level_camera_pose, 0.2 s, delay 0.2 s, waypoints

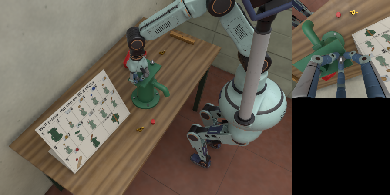R -44 948 817, 0 100 0, -100 0 4, 15, tips 0 -14 146, 13 8 146, -14 8 146. Base. Camera 1897, 0 80 60, 100 0 0
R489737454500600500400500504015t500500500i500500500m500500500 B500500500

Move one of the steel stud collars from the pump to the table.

R488725451500600500400500504001t500512494i486492492m515491491
